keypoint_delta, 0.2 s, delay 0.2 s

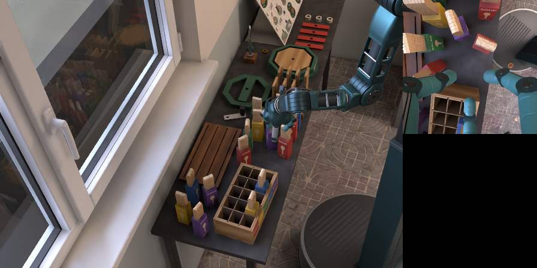R 142 1328 1225, -1 98 18, 71 14 -69, 45, tips 0 -30 152, 27 16 152, -27 16 152. Base. Camera 1527, -7 73 68, 100 9 0

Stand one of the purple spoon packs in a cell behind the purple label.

R474512586528494525514498503t500500500i500500500m500500500 B500500500
